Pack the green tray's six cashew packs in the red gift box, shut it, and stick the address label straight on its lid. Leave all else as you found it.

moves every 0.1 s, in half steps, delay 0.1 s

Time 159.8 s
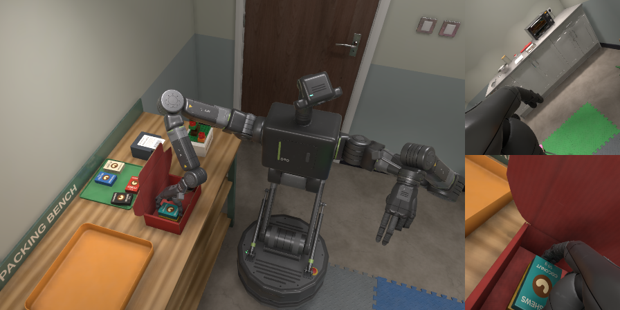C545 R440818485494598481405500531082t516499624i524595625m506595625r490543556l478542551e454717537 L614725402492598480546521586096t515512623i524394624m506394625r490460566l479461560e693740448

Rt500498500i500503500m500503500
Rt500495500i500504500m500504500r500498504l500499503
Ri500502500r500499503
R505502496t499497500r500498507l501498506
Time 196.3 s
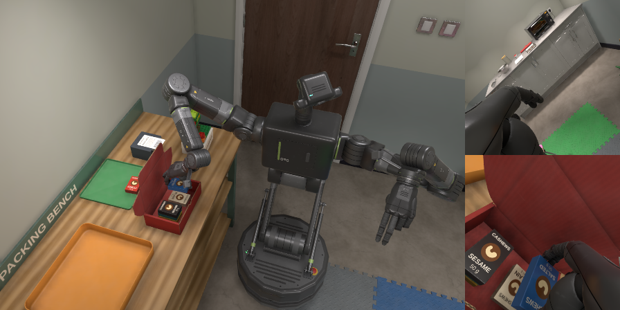C545 R450799504506598516403502526079t515501625i524594626m506594625r490543556l478542551e458710552 L613724402492598480546521586096t515512623i524394624m506394625r490460566l479461560e693740448

hold
hold
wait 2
R505502490
R505506490
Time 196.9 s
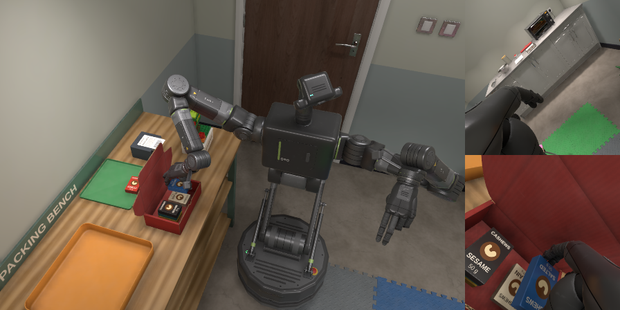C545 R450800505505599516404501526079t515501624i524594626m506594625r490543556l478542551e458711551 L614725402492598480546521586096t515512623i524394624m506394625r490460566l479461560e693740448

R505506490
hold
hold
R502518495502504499500
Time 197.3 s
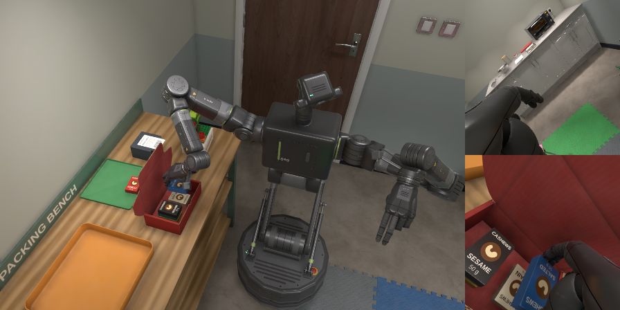C545 R449801504506599516404501526079t515501624i524594626m506594625r490543556l478542551e457711551 L614724402492598480546521586096t515512623i524394624m506394625r490460566l479461560e693740448

R499538496504508500500
R496552500506508500500
R495554498506508500500
R499548496
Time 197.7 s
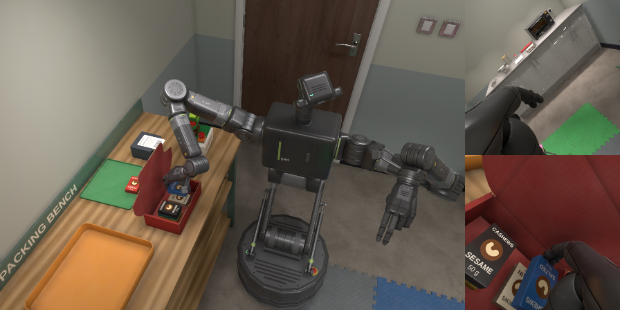C545 R448807505506598519405500530079t515501624i524594626m506594625r490543556l478542551e455715548 L614724402492598480546521586096t515512623i524394624m506394625r490460566l479461560e693740448

R504540494
R506534493
R506530493t500508501i499496500m500495500
R505520492t500503500i500499500m500498500
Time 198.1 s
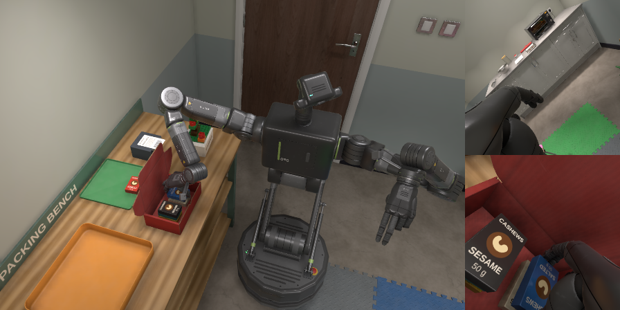C545 R447815506507598520405500531079t515501624i524594626m506594625r490543556l478542551e452720544 L614724402492598480546521586096t515512623i524394624m506394625r490460566l479461560e693740448

R505510492t500499500i500501500m500501500
Rt500499500i500502500m500502500
Rt500499500i500502500m500502500
Rt500498500i500502500m500502500
